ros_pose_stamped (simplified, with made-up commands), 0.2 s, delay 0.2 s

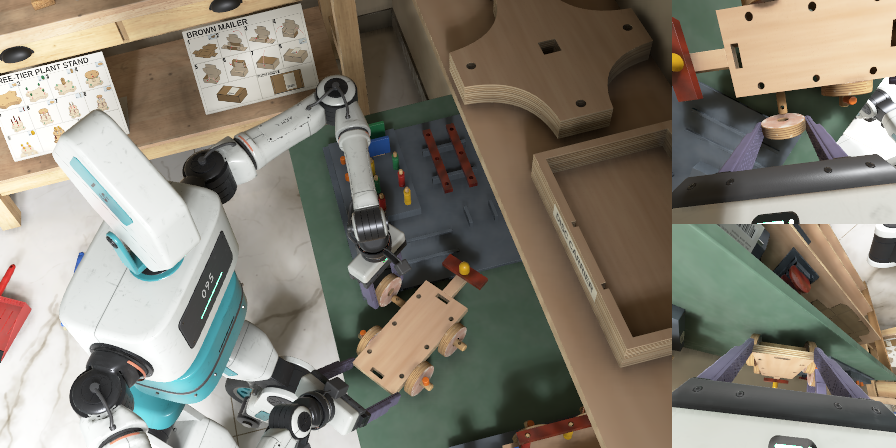R 420 21 56, 32 69 -65, -91 43 0, 110. L 391 236 57, 3 4 -100, -41 -91 -5, 74. Base. Camera 735 -601 1587, -27 52 -81, 95 30 -12
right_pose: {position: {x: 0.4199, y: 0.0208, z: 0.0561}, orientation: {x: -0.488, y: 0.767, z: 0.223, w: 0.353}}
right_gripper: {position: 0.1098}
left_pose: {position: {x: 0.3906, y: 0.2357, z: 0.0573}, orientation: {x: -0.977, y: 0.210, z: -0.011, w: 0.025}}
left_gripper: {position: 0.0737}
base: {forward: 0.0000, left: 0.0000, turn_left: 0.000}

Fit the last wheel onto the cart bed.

right_pose: {position: {x: 0.4198, y: 0.0202, z: 0.0512}, orientation: {x: -0.489, y: 0.770, z: 0.219, w: 0.346}}
right_gripper: {position: 0.0997}
left_pose: {position: {x: 0.3912, y: 0.2356, z: 0.0421}, orientation: {x: -0.977, y: 0.212, z: -0.011, w: 0.025}}
left_gripper: {position: 0.0627}
base: {forward: -0.0001, left: 0.0001, turn_left: 0.000}
